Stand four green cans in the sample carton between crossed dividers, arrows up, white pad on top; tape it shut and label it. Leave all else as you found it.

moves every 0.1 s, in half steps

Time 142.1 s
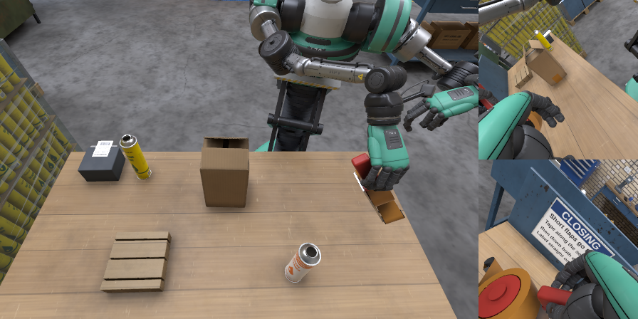C552 R584614327500600500520500402016t514532624i520564625m503563625r487561622l472561609e535591420 L632614370501600501600499495048t515485624i523422626m506422625r490460566l478461559e690612424

hold
R484470510498494501500e476494498
R469446515495488504500e451476494
R449420518494482506500e432460499 L499498503
R440410521494478508500e427446504
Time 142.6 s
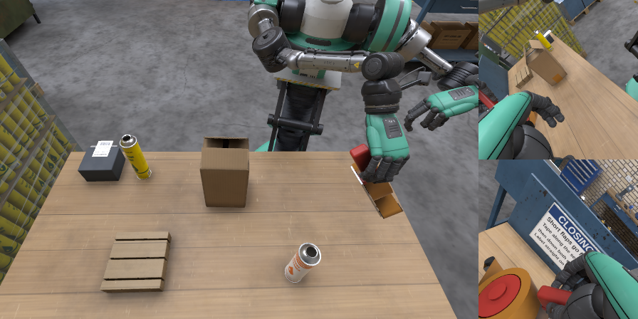C552 R579606329497600497527498404016t514532624i520564625m503563625r487561622l472561609e528587419 L632614370501600500600499495048t515485624i523422626m506422625r490460566l478461559e690612424

R437402525495476510500e428434513
R437400525495474510500e438424516
R437398525495474510500e448430521
R437400525494474508500t500530486i501481492r501495498e460450518 L496498501501498502500
R435404525493476509500e464458519 L477496500501492504500
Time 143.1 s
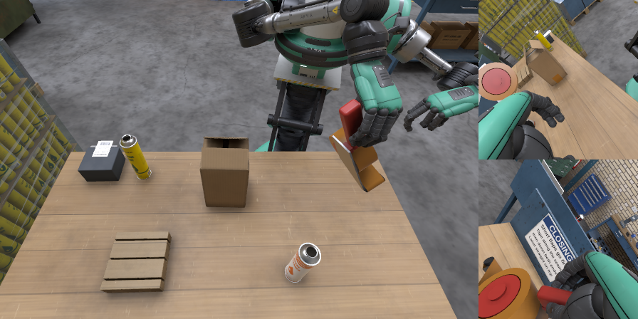C552 R563582334489599490548497412016t514532624i520564625m503563625r487561622l472561609e512571422 L631614370500600501600500496048t515485624i523422626m506422625r490460566l478461559e690612424

R430408525493476511500 L453498498506484506500
R423416527493474511500i499484494 L428498496510476509500
R417422529493472511500 L413494493511468513500
R408440535493472511500 L406496493512466515500
R401452537493472511500 L405496495512464515500
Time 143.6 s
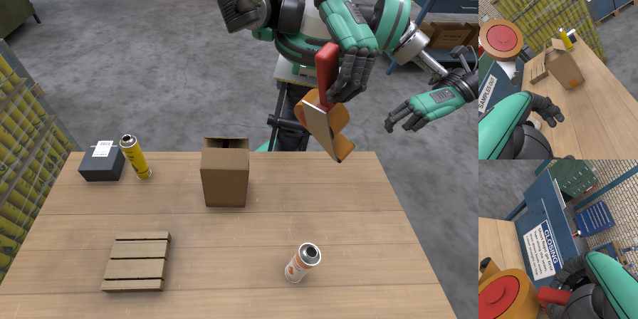C552 R543563340483596480567496426016t514531624i522563625m503562625r487562622l472561609e502565427 L614613368491599508598508518048t515485624i523422626m506422625r490460566l478461559e685615419

R395470539493474511500t501532486 L403496496512464515500
R393482538493474511500e435506532 L402496494512464515500
R393490540496474512500e437506537 L404496493514466514500
R391494539495476510500 L404496493512466515500
R391498541495476510500 L405498495512464515500
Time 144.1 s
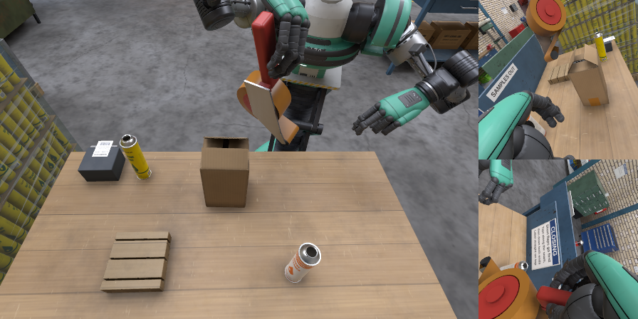C552 R515558349479593469583499444016t514531624i522563625m503562625r487562622l472561609e485567435 L589612366476596514587515547048t515485624i523422626m506422625r490460566l478461559e675619412

R391500541493476511500 L405498495512464515500
R393498540493474511500t502532487 L405496495512464515500
R393496538493476511500 L405496495512464515500
R391498539496476512500 L405498495512464515500
R391498541496476512500 L405498495512464515500
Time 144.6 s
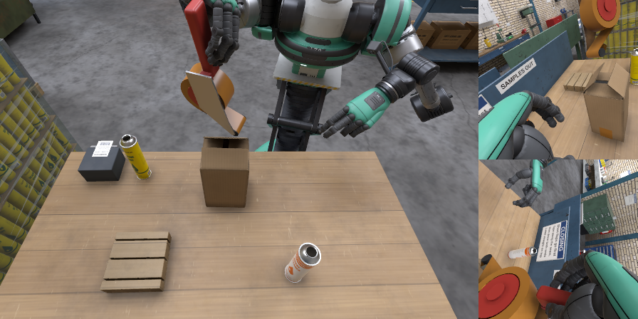C552 R487559358479589459593505463016t515532624i522563625m503562625r487561622l472561609e474570443 L564612364460591514566518573048t515485624i523422626m506422625r490460566l478461559e662623405

R391498541494474513500 L405498495514464514500
R393504540494474513500 L405498495514464514500
R401524537492472513500 L404500498512466515500
R415550534492468513500e473518533 L404500498511464513500
R443580524492468513500 L400506499513464512500
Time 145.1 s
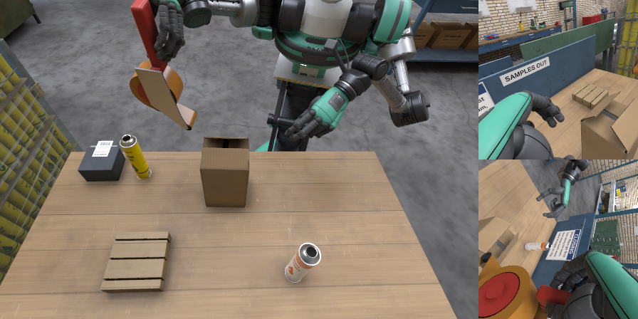C552 R461564366482583448598513486016t515532625i522563625m503563625r487561622l472561609e469572450 L539611363446584509539515591048t515485624i523422626m506422625r490460566l478461559e642625401

R469598515492472513500 L397512502514464514500
R491594505494478513500t502532485i498483493 L394520508511466513500e413500501
R499576503495482510500 L397526509511468513500e422490500
R503554503498486505500 L412526510508474510500e429490504
R503536503499490503500 L429524510507480508500e439498513
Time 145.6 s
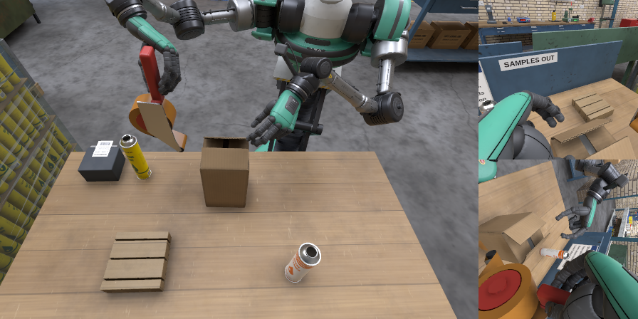C552 R457585367485579440598521504016t517533624i521565625m503563625r487560621l472561609e462585457 L513616363436577501511508599048t515485624i523422626m506422625r490460566l478461559e620624400

R501520504499496503500t500530486i499480492 L448518510505484507500
R503510503499498503500 L464514506504488505500
L480510503
L490504501501496502500
L496500501
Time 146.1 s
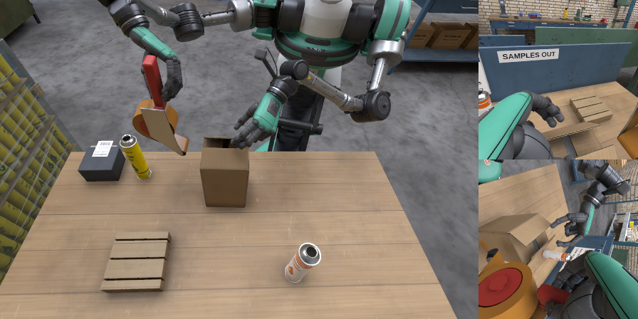C552 R457589367486578439597522506016t517533624i520565625m503562625r487559621l472561609e461587458 L504619364433574497502506600048t515485624i523422626m506422625r490460566l478461559e612625403

Rt499529487
R501496502499500503500
hold
hold
hold
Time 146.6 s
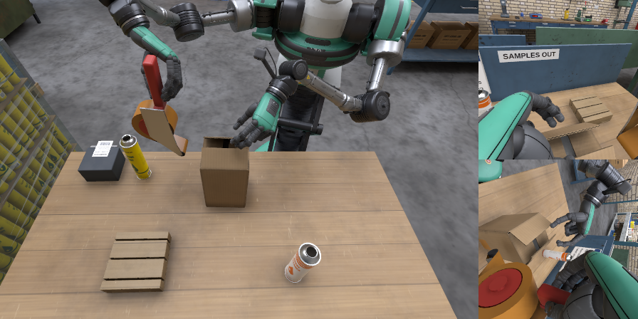C552 R457589367485578439597523506016t517533624i520565625m503562625r487559621l472561609e461587459 L504619364433574497502506600048t515485624i523422626m506422625r490460566l478461559e612625403

Rt498529487m501492497r500497499
L503498501
hold
L503498501
hold
hold
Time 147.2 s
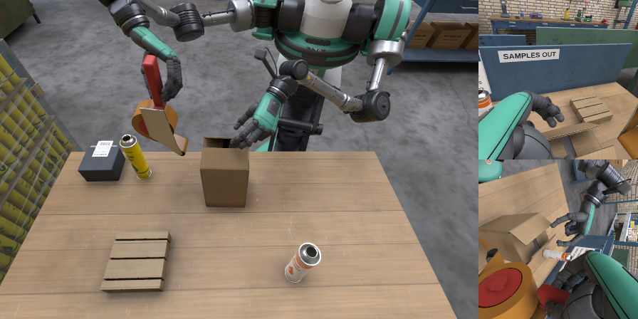C552 R457589367485578439597523506016t517533624i520565625m504562625r487559621l472561609e461587459 L504619364433574497502506600048t515485624i523422626m506422625r490460566l478461559e612625403

Rt497529487 L509518501t500499500i500501500m500501500
L517536500
L517546500
L511544500
L505542502
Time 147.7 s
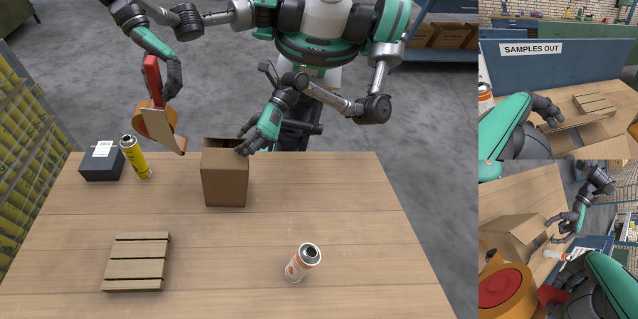C552 R457589367485578439597523506016t516533624i520565625m503562625r487560621l472561609e461587459 L507628364433574497502506600047t515484624i523423626m507422625r490460566l478461559e616630405

L503542501e513514506
L501538502e510510503
L500534500m499501500
Rt496529487 L500530500
L501530497t498500500
